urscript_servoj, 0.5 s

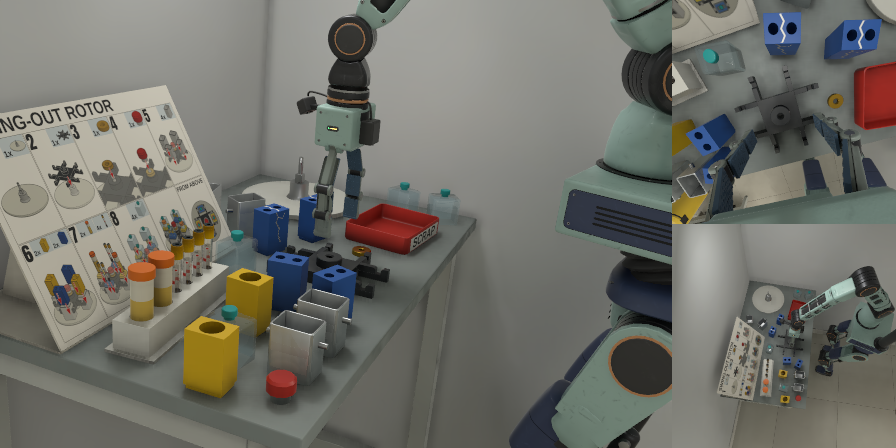R joints -39 35 -7 110 7 36 15, 415 252 102, -1 -1 -100, 22 -98 1, 98. Torso joints 398. Base. Camera -206 1130 468, 55 -77 -33, -79 -60 9
servoj([-0.6804, 0.6125, -0.1234, 1.9221, 0.1167, 0.6219, 0.2609])
rq_move(74)
set_torso([0.398])
set_base([0.000, 0.000, 0.0000])

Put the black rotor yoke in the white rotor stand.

servoj([-0.6629, 0.6944, -0.0983, 1.9063, 0.1242, 0.5431, 0.2320])
